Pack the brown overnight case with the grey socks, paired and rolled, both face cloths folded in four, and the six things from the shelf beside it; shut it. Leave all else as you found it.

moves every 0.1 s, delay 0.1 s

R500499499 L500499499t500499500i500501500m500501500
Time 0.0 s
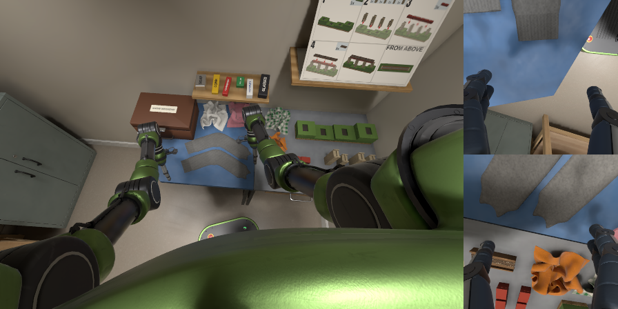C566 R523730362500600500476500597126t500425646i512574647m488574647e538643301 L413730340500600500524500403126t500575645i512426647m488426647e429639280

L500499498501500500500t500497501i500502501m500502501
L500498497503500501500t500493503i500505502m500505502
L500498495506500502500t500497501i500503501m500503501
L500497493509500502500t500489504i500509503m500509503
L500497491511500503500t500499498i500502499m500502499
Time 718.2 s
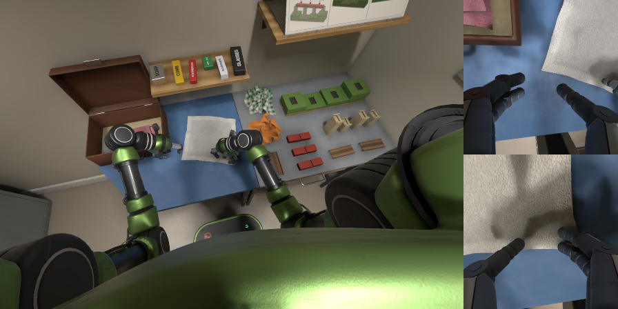C566 R493707337486599502597514481045t500469645i512532647m488531647e556657255 L439687334511598515598487515044t500531646i512470647m488470646e442657244

R500504498499500496500m500501500 L526527512494510506500
R499504498499500495500 L528527513494509507500
R499504499499500494500m500501500 L526528512494508507500
R499504499498500494500i500501500 L522527510494507507500
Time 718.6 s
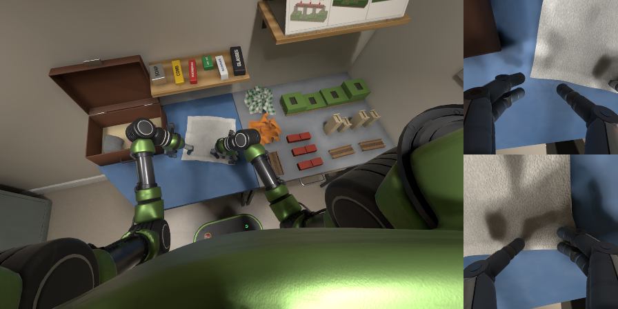C566 R493708337491600502598509481045t500469645i512531647m488530647e555658256 L447697338505600506600495504044t500531646i512470647m488470646e443656250

R499504499498499494500i500500501 L515526506495506505500
R499503498498499494500i500501500m500501500 L508522503
R499503498499499495500 L503516501
hold
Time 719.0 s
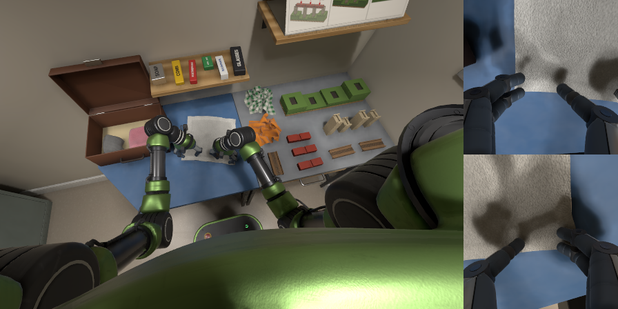C566 R493708337499600500598501482044t500469645i512530647m488530646e553658259 L453706341498600500600502497044t500531646i512470647m488470646e444655255

Ri500501500 L500503499
hold
hold
hold
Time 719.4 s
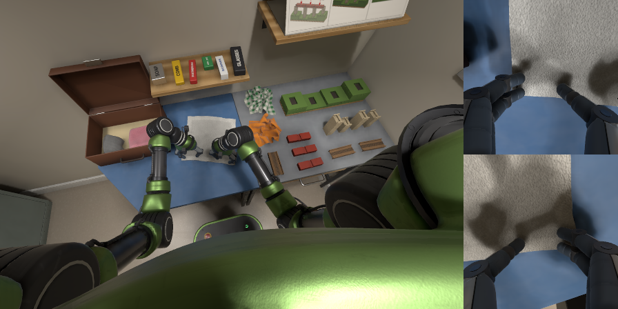C566 R492708337501600500598499482044t500469645i512530647m488530646e553658260 L453708341498600500600502497044t500531646i512470647m488470646e444655255

hold
Ri500500501
Lm500499500
hold
L500501499
hold
Rm500501501
hold
Ri500499500 Lm500499501
hold
Rm500501500 L500502499i500499500
R501503499t500500501
L500503499
Ri500500499
hold
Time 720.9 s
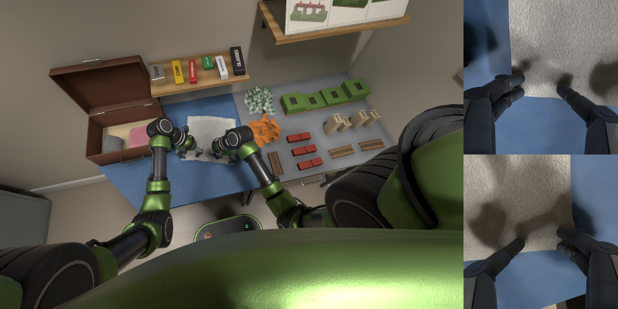C566 R492708337501600500598499482044t500469646i512530647m488530647e553658260 L453708341498600500600502497044t500531645i512470646m488470647e444655256

L500503499t500501500
R500504499m500502500 Li500499501
L500504499
R500503499i500500501
Rt500499500 L500503499
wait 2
Rt500503499i500498500m500499500 Lt500497500i500503500m500503500
R499503499t500510498i500493499m500494499 L501503499t500491498i500508498m500508498
Rt500518495i500487497m500487497 L502503499t500482495i500515496m500515496
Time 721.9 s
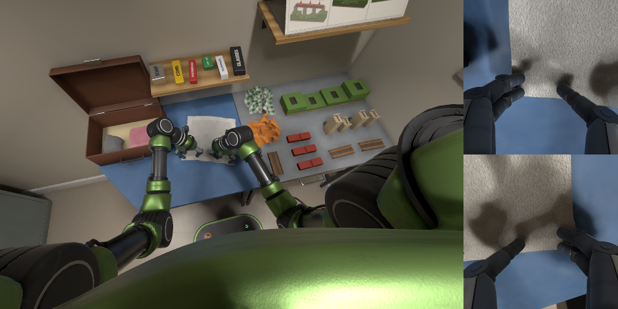C566 R492708337501600500598499482043t500470645i512530647m488530646e553658260 L453708341498600500600502497043t500531645i512471647m488470647e444655256

R498503499t500527490i500480494m500480494 L503503499t500473489i500522493m500522493
R498502499t500526489i500479494m500479494 L503503499t500474490i500520494m500520494
R498502499t500520492 L502502499t500482493
R497501500t500507499i500492499m500492499 L503501499t500494500i500506500m500507500
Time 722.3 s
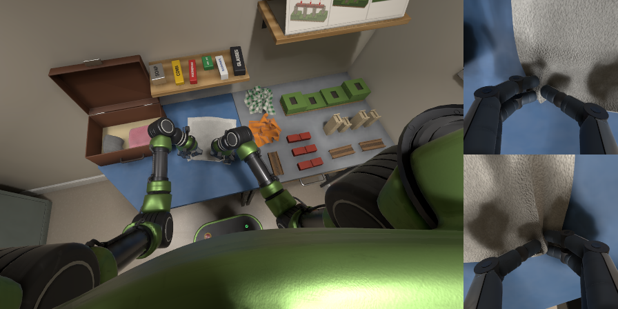C566 R492709337501600499598498482001t500494637i512511641m488512642e553658260 L454709341498600500600502497001t500508638i512490641m488489641e444655255

R497501500t500501502i500498501m500497501 L503501498t500499502i500502501m500503501
R497502500t500499502i500499501m500498501 L503502499t500500502i500501501m500502501
Rt500497503i500500501m500499501 L503503499t500501502i500501501m500501501
R497503500t500498502i500499501 L503504499t500501502
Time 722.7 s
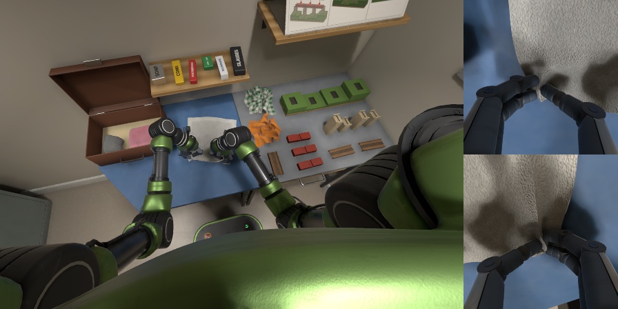C566 R491709337501600499598498482002t500493640i512512643m488512644e552658261 L455709341498600500600502497002t500508640i512489643m488489643e444655256

R497503500t500498502 L504504499i500501501
R497503500t500505499i500495500m500495499 L504504499t500495499i500506499m500507499
R497503500t500509497i500492498m500492498 L504504499t500491496i500509497m500509497
R497503500t500515492i500487495m500486495 L504504499t500485492i500515494m500515494
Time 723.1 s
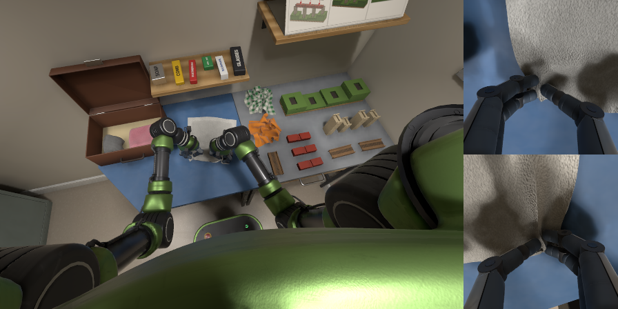C566 R489708337502600500598498482001t500493641i512511644m488511644e551656260 L455708341498600500600502497002t500508641i512489644m488489644e443653255

R496503500t500516491i500486494m500485494 L504503498t500484492i500515494m500515494
Rt500517491i500485494m500484494 L503503498t500484492i500515494m500516494
Rt500517491 L503504498t500484491
R498503499 Lt500483491i500516494m500516493
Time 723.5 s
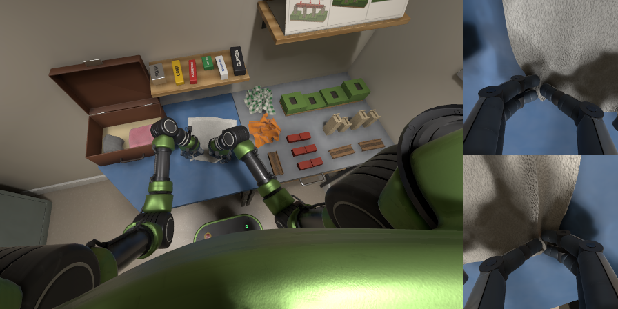C566 R489709338502600499598498482000t500494641i512509643m488510644e552658262 L456709341498600500600502497000t500507641i512490644m488490644e445655256

Ri500485494
R499503499t500517490m500484493 L501503498
Li500516493m500517493
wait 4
R501496497501497502500 L501497496500498499500
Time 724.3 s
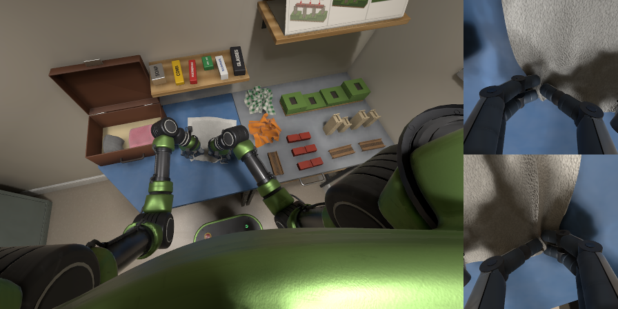C566 R489709338502600499598498482000t500494641i512509644m488510644e551658262 L457709341498600500600502497000t500508641i512491644m488490644e445655256

R502489495502495503500 L500491493501496498500
R504480493503492505500 L500481489502493496500
R505471491504490506500t500518490i500485493 L501473484504491495500t500482490
R506468488505487505500 L502468478505489495500
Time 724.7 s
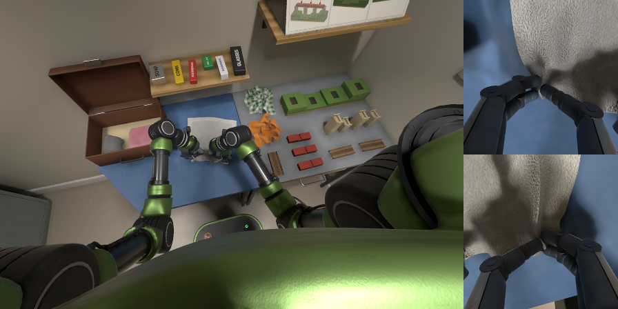C566 R489705336498600502599502488000t500494641i512508644m488509644e553658260 L457705338501600502600499502000t500508641i512492644m488491645e445655252

R506467488505486505500 L503468473505489496500
R506469488505486504500 L504469470505488497500
R506471488505487504500 L505471467506489497500
R506471487505487503500 L505471466506489497500i500515493
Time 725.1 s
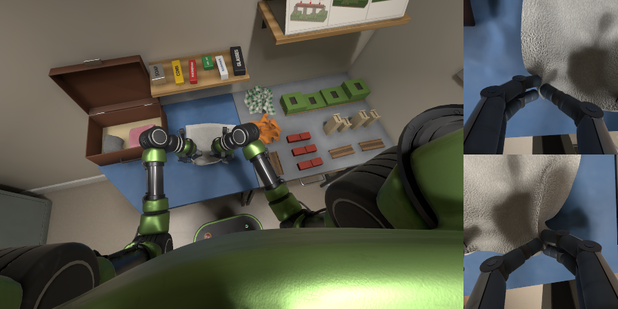C566 R491694333491599507600508505000t500494641i512508644m488509644e555658256 L458694330505600508599494516000t500508641i512492644m488491645e445657241

R506471485505487504500 L506471466506489497500
R506469483506490504500 L506469469506491497500
R506467482506494504500 L506468471507493497500i500515493
R506467481506498504500 L505467475507496498500
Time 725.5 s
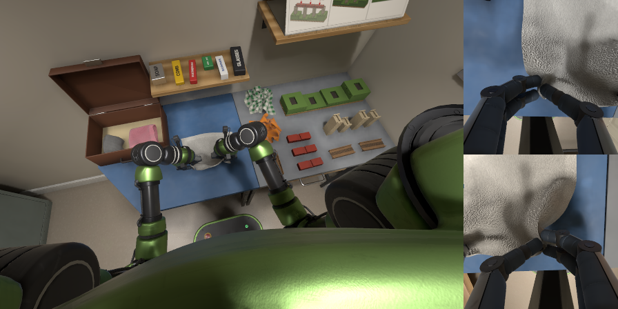C566 R493684328485598512597512519000t500494641i512509644m488509644e557657253 L460684320507598517596489527000t500508641i512492644m488491644e447657225

R506468481505501504500 L504468478507497498500
R505473482504502503500 L503473483505498499500
R504479485503502503500 L502479487504499499500
R503487490 L501487492
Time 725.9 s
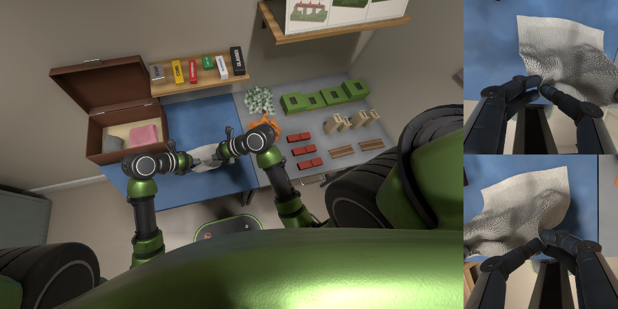C566 R495673322481597518597515519000t500494641i512509644m488509644e560656247 L461674313508597524594485529000t500508641i512492644m488492644e448656216

R501494495501500501500
hold
hold
hold
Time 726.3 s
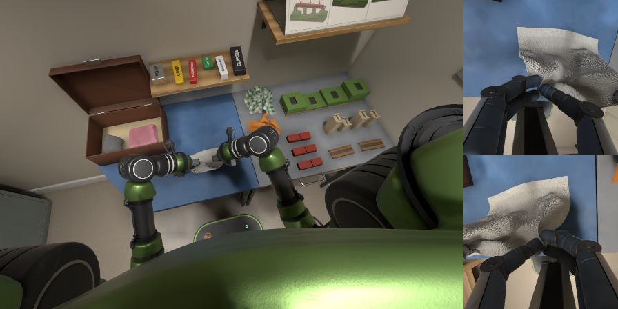C566 R495671320480596519597516519000t500494641i512509644m488509644e562656244 L462671312508596526594484529000t500508641i512492644m488492644e448656214

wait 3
R501497500 L501498500
R501492500e500493500 L501492500e500492499
R501483500e500484500 L500484499e500483499
R500475499e500476500 L500475499e500476499
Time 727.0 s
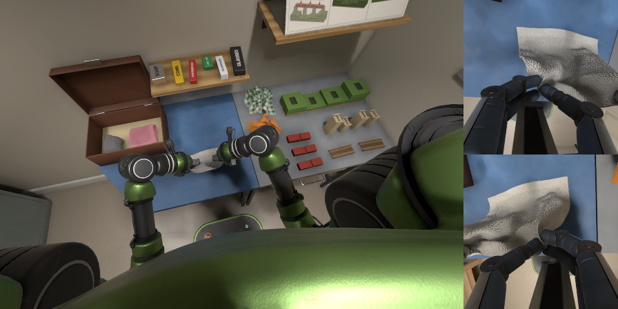C566 R495670321480596519597516519000t500494641i512509644m488509644e561656245 L462671312508596525594484529000t500508641i512492644m488492644e448655214

R500468498e499474502 L500468499e500474501
R500468498e499474502 L500467499e500474502
R500471499e499474501 L500470499e500474501
R500473500e500474500 L500473499e500474499
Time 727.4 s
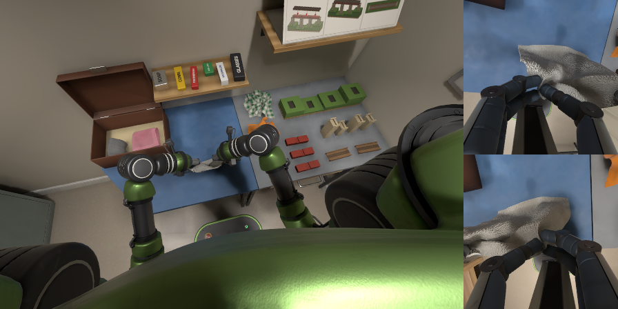C566 R492664323480596519597516518000t500494641i512509644m488509644e557651247 L458665314508596526595484528000t500508641i512492644m488492644e443651218

R500474500e500474500 L501474499e500473499
R500473499e500473500 L501474499e500473499
R500475499e501473499 L500475499e500473498
R500479499e502473497 L500479499e500472496
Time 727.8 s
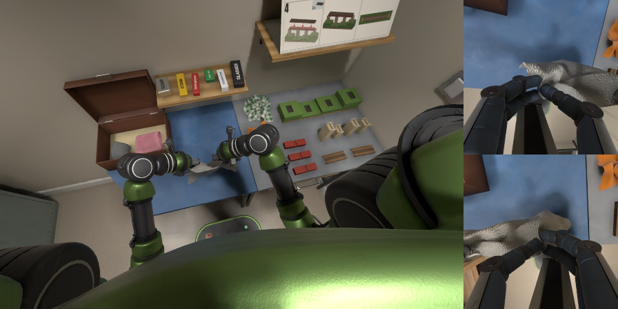C566 R497667316480596519597516519000t500494641i512509644m488509644e563654241 L464667307508596526595484529000t500508641i512492644m488492644e449654211

R501487499e502480497 L500487499e500480496
hold
hold
R500499499
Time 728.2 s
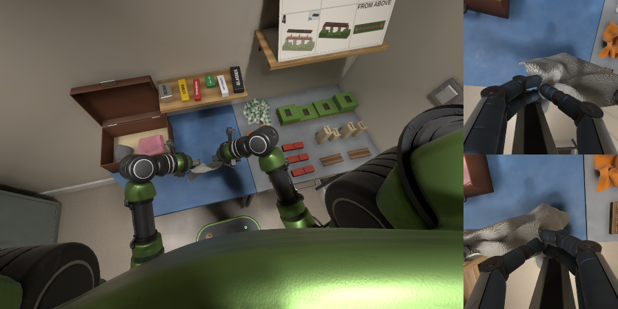C566 R493669322480596519597516519000t500494641i512509644m488509644e559653245 L459669313508596526594484529000t500508641i512492644m488492644e445653215

hold
hold
hold
hold
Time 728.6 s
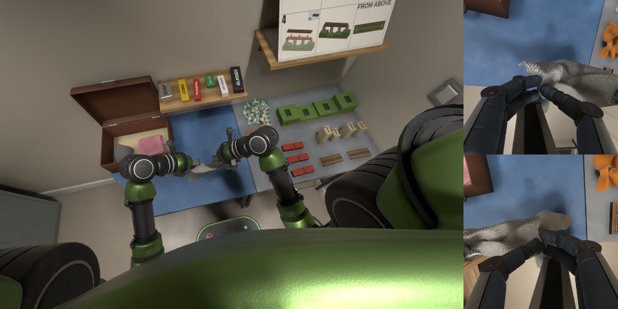C566 R493669322480596519597516519000t500494641i512509644m488509644e559653245 L459669313508596525594484529000t500508641i512492644m488492644e445653215

hold
hold
hold
hold
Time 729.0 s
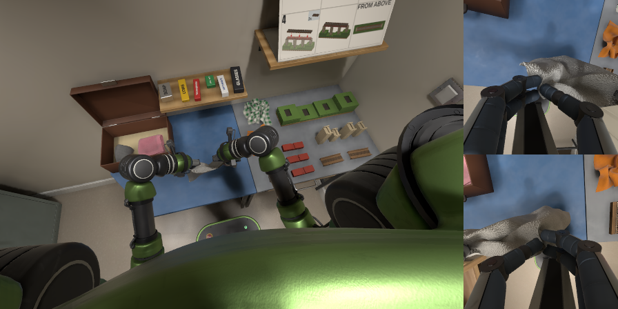C566 R493669322480596519597516519000t500494641i512509644m488509644e559653245 L459669313508596526595484529000t500508641i512492644m488492644e445653215

hold
hold
hold
hold
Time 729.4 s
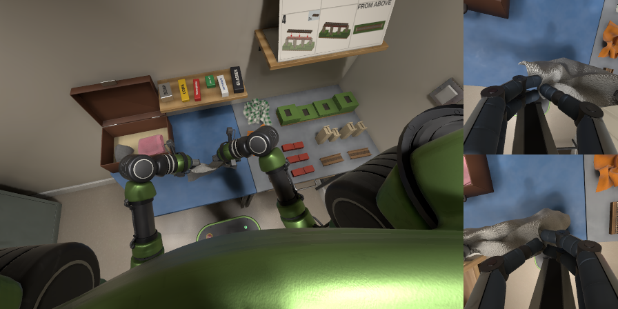C566 R493669322480596519597516519000t500494641i512509644m488509644e559653245 L459669313508596526595484529000t500508641i512492644m488492644e445653215

hold
hold
hold
hold
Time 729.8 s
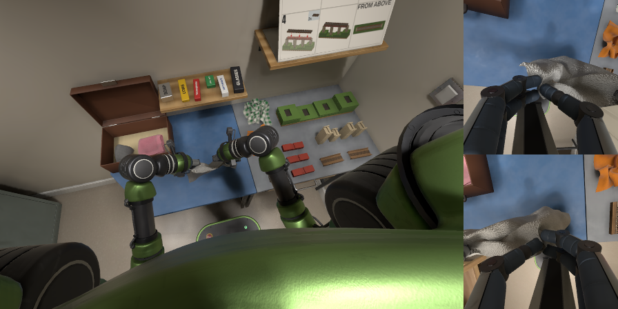C566 R493669322480596519597516519000t500494641i512509644m488509644e559653245 L459669313508596526595484529000t500508641i512492644m488492644e445653215

hold
hold
hold
hold
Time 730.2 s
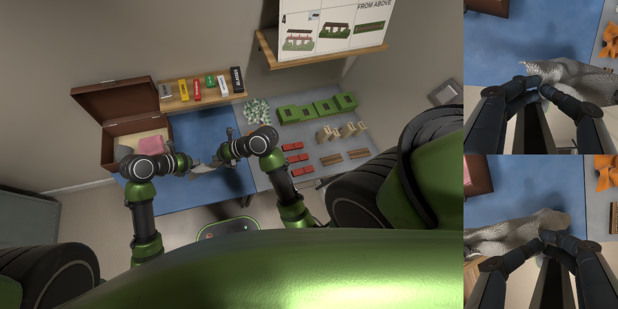C566 R493669322480596519597516519000t500494641i512509644m488509644e559653245 L459669313508596526595484529000t500508641i512492644m488492644e445653215

hold
hold
hold
hold
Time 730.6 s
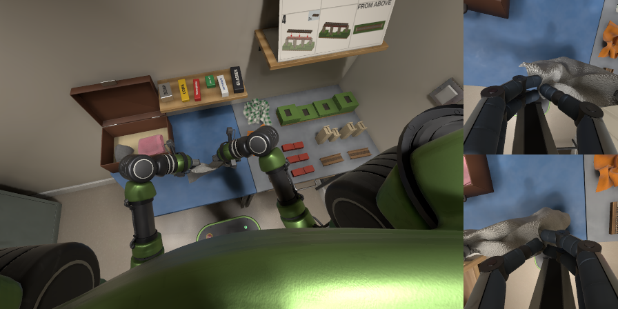C566 R493669322480596519597516519000t500494641i512509644m488509644e559653245 L459669313508596526595484529000t500508641i512492644m488492644e445653215

hold
hold
hold
hold
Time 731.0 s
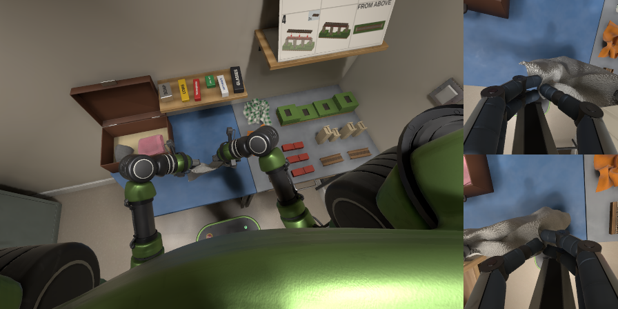C566 R493669322480596519597516519000t500494641i512509644m488509644e559653245 L459669313508596526595484529000t500508641i512492644m488492644e445653215

hold
hold
hold
hold
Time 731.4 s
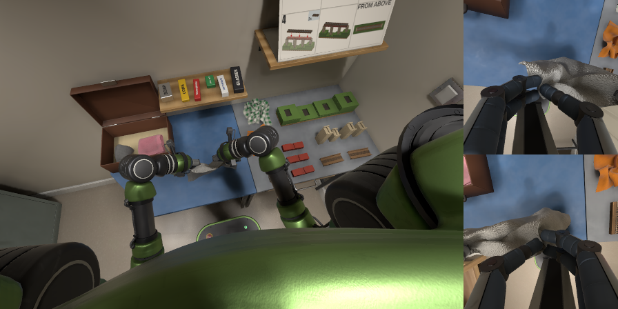C566 R493669322480596519597516519000t500494641i512509644m488509644e559653245 L459669313508596526595484529000t500508641i512492644m488492644e445653215

hold
hold
hold
R500506500 L500506500
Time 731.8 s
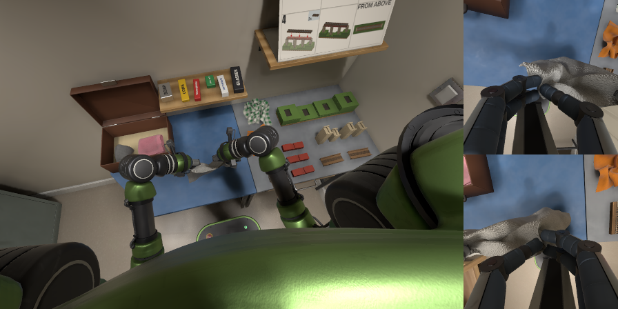C566 R493669322480596519597516519000t500494641i512509644m488509644e559653245 L459669313508596526595484529000t500508641i512492644m488492644e445653215

R500513501 L499513502
R500522504499500499500 L497521505
R499526508 L496524508
R498526515499500499500 L494524514499500500500
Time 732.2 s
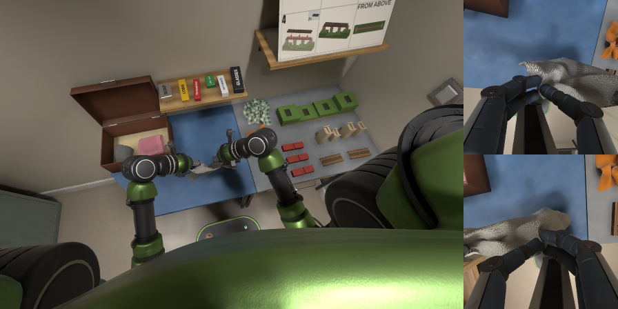C566 R493674323481596518597516519000t500494641i512509644m488509644e559653245 L459674314508596525595484529000t500508641i512492644m488492644e445653215

R496523522 L493522521
R494519530499500500500 L492519530
R493517535 L491517535499500500500
R492516537499500500500 L490516537
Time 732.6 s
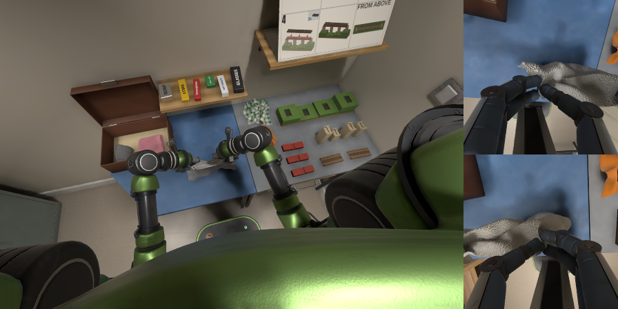C566 R491682331481597517597515518000t500494641i512509644m488509644e557654249 L456682322508597524594485529000t500508641i512492644m488492644e445654220

R492517536 L491517537499500500500i500515493
R492519534499500499500 L492519534
R493521532 L492521532499500500500
R493523530499500500500 L492523529
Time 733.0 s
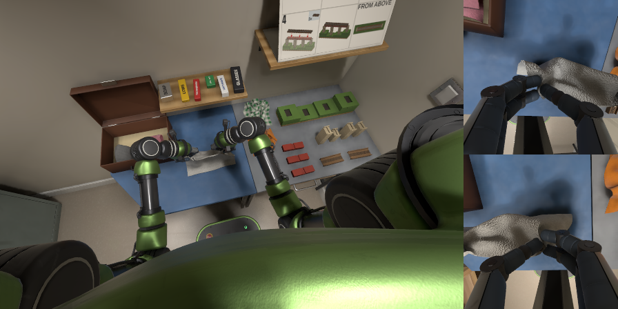C566 R489688343482597515597515518000t500494641i512509644m488509644e551655259 L453688334509597523594485529000t500508641i512492644m488492644e444655232

R493525529 L493524529499500500500
R493526528500500499500 L493525528
R493526528500499498500 L494526528499501501500
R494525526501498497500 L494525526500502502500
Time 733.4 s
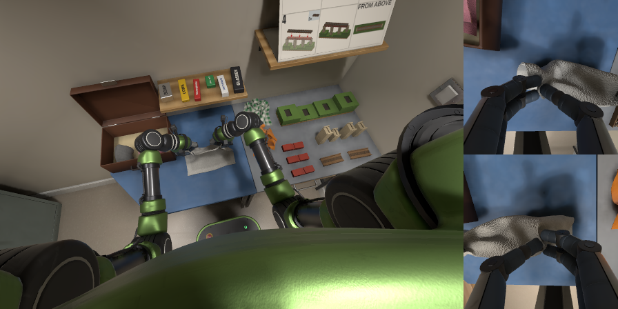C566 R486697353483597514597515518000t500494641i512509644m488509644e547655268 L451697345509597521595485529000t500508641i512492644m488492644e442655242

R494523523 L494524524500502503500
R495520518501499498500 L495520519
R497515513 L497515514500501502500
R498509508501499499500 L499508507t500482490
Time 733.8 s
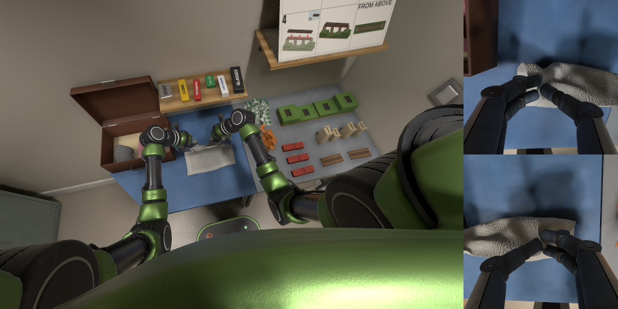C566 R484705361485598515597512520000t500494641i512509644m488509644e544653276 L449705352507598520595488527000t500508641i512492644m488492644e441654250

hold
hold
L500500499
hold
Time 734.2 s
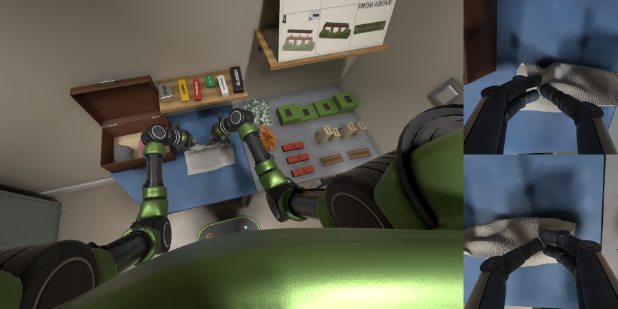C566 R484707363486598515597511521000t500494641i512509644m488509644e543653278 L448706354506598520596489527000t500507641i512492644m488492644e441653252

hold
hold
R500502504 L500503504500500501500
R500506508500500499500 L499507508
R500511511500499499500 L500512510499501501500
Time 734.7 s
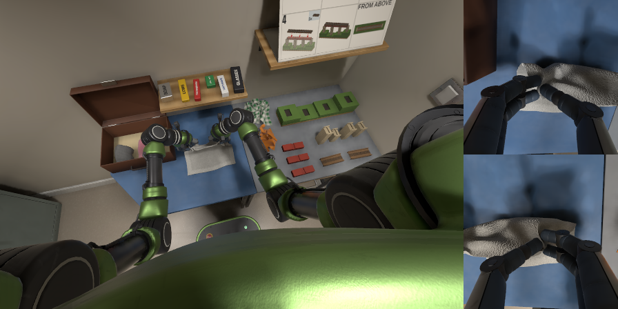C566 R484707363486598515597511521000t500494641i512509644m488509644e543653278 L448707354506598520596489527000t500507641i512492644m488492644e441653253

R500514509500499498500 L500514508498501502500
R502515500498498497500 L503515499496502502500
R504513489496498496500 L505513489495502502500m500516492
R507509479495498496500m500485493 L507509479494502502500
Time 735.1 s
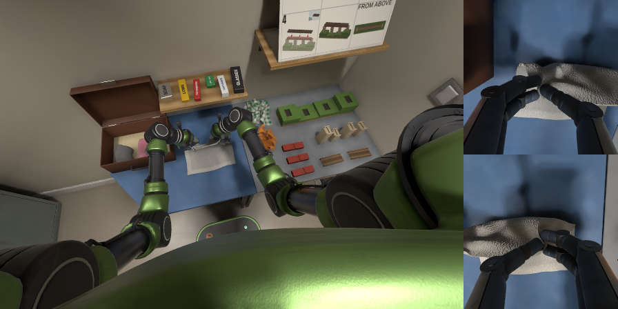C566 R484712366488598514597509522000t500494641i512509644m488509644e542652282 L448712357504598518596491526000t500507641i512492644m488492644e441652257

R508504473495499496500 L508504474494501501500
R508502472495499496500 L508502473494500501500
R507504473495499497500 L507505473494500500500
R506510476496499497500 L506510476495501500500
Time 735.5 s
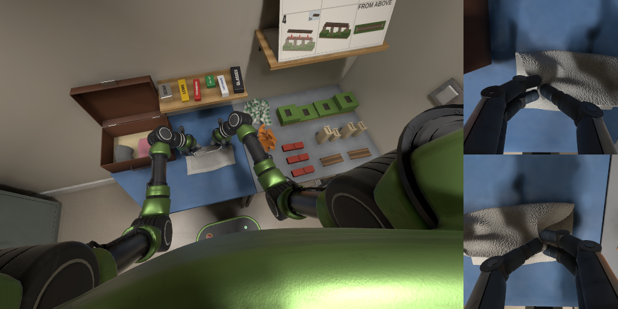C566 R486714358492599508597506523000t500494641i512509644m488509644e543653279 L451714349503599511597495525000t500507641i512492644m488492644e442653253

R505515478496499497500 L505516477495501500500
R504519480496499497500 L505519480495501501500
R504520482497500497500 L505520482496501502500
R503521485497500497500 L504521485496501502500
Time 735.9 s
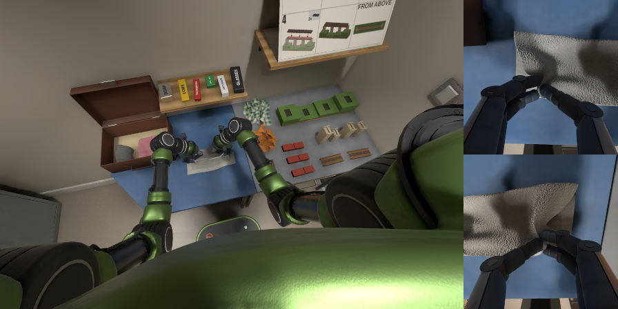C566 R488719351496600503597503524000t500494641i512509644m488509644e544654275 L452719342502600505597496525000t500507641i512492644m488492644e442654249

R503521487498500497500 L503521488497500502500
R502519491 L502518492
R501516494499500498500 L502515494498500501500
R501510496 L501509496
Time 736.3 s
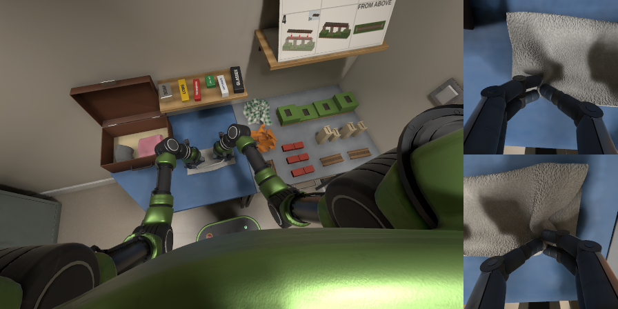C566 R489726346499600501597501524000t500494641i512509644m488509644e544654274 L453726338500600501597500524000t500507641i512492644m488492644e442654248

L501504498
hold
hold
R500499499
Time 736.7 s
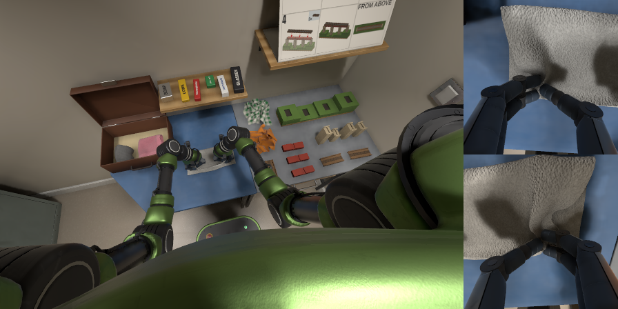C566 R489728345500600500597500524000t500494641i512509644m488509644e544654274 L454728337500600500597500524000t500507641i512492644m488492644e443654248

L500500499
hold
hold
hold
R499499499
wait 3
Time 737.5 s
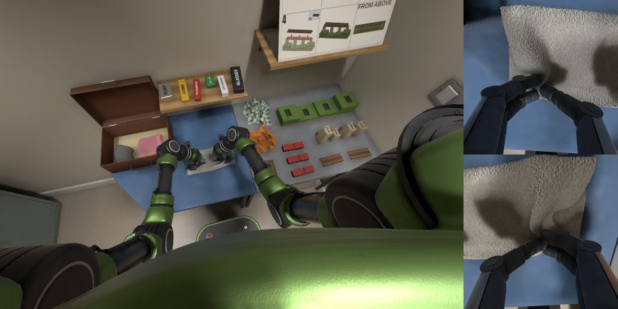C566 R489728346500600500597500524000t500494641i512509644m488509644e544654274 L454728337500600500597500524000t500507641i512492644m488492644e443654249

R501500498 L501500498
R501501497 L501501497
R502502496 L501502496501500500500
L501502496
R502501496 L501502496
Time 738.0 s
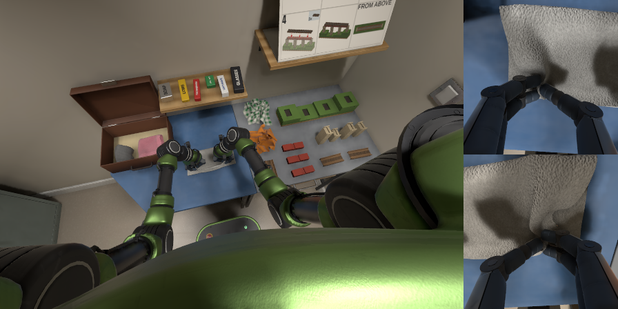C566 R489729345500600500597500524000t500494641i512509644m488509644e544654274 L454729336500600500597500524000t500507641i512492644m488492644e443654248

R501501496 L501501496
R501501497 L501501496
hold
hold
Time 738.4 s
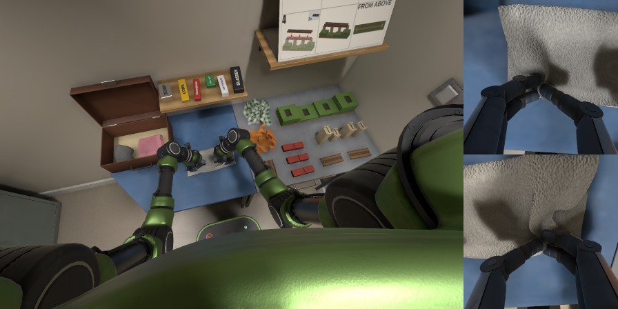C566 R489729344500600500597500524000t500494641i512509644m488509644e544654273 L454729335500600500597500524000t500507641i512492644m488492644e443654247

hold
R501500499 L499501499m500515493
R502500499t500511494i500490496m500490496 L498501499t500488495i500510496m500510496
R503500500t500499501i500499500m500499500 L497500498t500500501i500500501m500499500
R503499500t500488504i500508502m500508502 L497500498t500511504i500491502m500491502
R503499500t500485504i500510502m500510502 L497500498t500513504i500489502m500489502
